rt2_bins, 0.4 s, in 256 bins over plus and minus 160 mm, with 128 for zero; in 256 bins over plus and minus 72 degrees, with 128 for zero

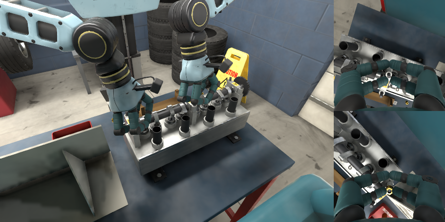R 491 -106 176, 20 22 -96, 74 -67 0, 0, tips 19 -7 108, 19 7 108, -19 13 110, -19 -13 109. L 498 67 188, 27 10 -96, 34 -94 0, 0, tips 19 6 109, 19 -7 108, -19 -9 107, -19 10 108. Base. Camera 796 -202 509, -66 35 -66, 48 88 0

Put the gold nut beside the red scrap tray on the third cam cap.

0 128 128 128 128 128 128 199 128 116 129 128 140 130 128 137 129 128 119 129 128 128 128 128 128 128 255 128 128 128 128 128 128 128 128 128 128 128 128 128 128 128
